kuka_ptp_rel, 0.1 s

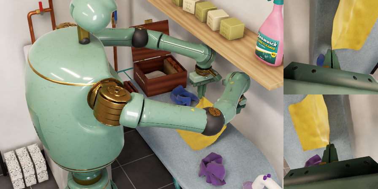R joints 77 25 -78 68 -129 98 -80, 562 -139 976, -1 17 -99, 100 2 0, 2. L joints 81 7 -85 57 110 -102 -8, 560 52 975, 0 -1 -100, -100 -1 0, 2. Torso joints 403. Base. Camera -268 -1173 2016, 33 75 -58, 91 -41 -1

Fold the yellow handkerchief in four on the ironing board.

R: PTP_REL {A1 -0.55, A2 0.62, A3 0.69, A4 1.63, A5 -1.01, A6 0.05, A7 0.81}
R: GRIP(0.1)
L: PTP_REL {A1 0.01, A2 0.79, A3 -0.25, A4 1.92, A5 -0.52, A6 0.38, A7 0.99}
L: GRIP(0.1)
